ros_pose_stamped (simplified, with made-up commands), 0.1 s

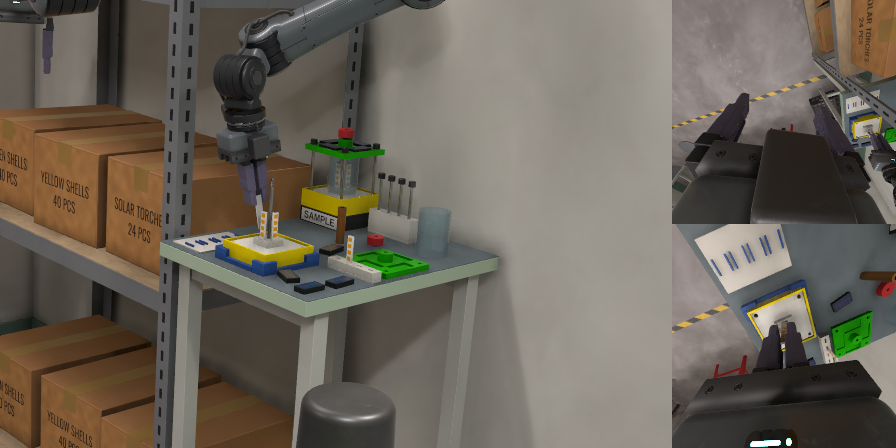R 216 -119 891, 7 -19 -98, 35 -91 20, 11. L 392 279 1072, 0 0 -100, 0 -100 0, 94. Base. Camera -1610 219 1339, 93 -25 -25, -24 -97 8
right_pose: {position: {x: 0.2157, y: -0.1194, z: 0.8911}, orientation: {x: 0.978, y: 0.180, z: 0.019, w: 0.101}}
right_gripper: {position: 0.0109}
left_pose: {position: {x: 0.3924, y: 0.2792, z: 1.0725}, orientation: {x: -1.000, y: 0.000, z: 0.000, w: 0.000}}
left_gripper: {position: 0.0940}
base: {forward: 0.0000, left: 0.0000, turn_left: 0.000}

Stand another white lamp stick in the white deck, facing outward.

right_pose: {position: {x: 0.2104, y: -0.1231, z: 0.8844}, orientation: {x: 0.961, y: 0.255, z: 0.026, w: 0.102}}
right_gripper: {position: 0.0069}
left_pose: {position: {x: 0.3924, y: 0.2792, z: 1.0724}, orientation: {x: -1.000, y: 0.000, z: 0.000, w: 0.000}}
